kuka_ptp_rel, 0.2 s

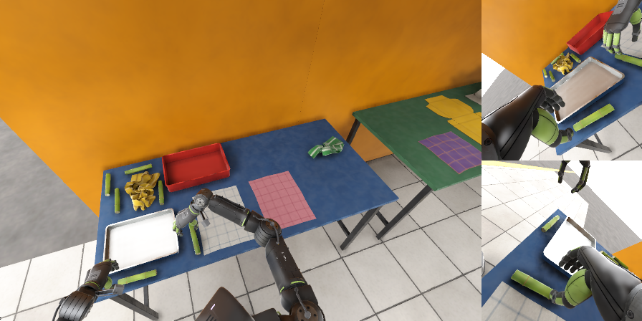R joints 77 7 -66 60 93 -74 -43, 540 72 903, -1 1 -100, -1 100 1, 51, tips 15 14 124, 21 80 126, 4 80 125, -12 81 122, -27 83 109. L joints 64 95 -53 130 74 -61 38, 406 360 982, 11 -1 -99, -99 6 -11, 47, tips 15 -16 124, 21 -78 125, 4 -78 126, -12 -79 122, -27 -81 109. Torso joints 352. Base. Camera 11 -23 1909, 64 -20 -74, -32 -95 -2

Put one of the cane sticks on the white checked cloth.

R: PTP_REL {A1 -0.55, A2 0.00, A3 -0.12, A4 -0.04, A5 -0.27, A6 0.40, A7 -0.30}
R: GRIP(51.8)
L: PTP_REL {A1 -3.82, A2 -3.28, A3 -3.55, A4 -0.20, A5 -9.41, A6 4.77, A7 4.97}
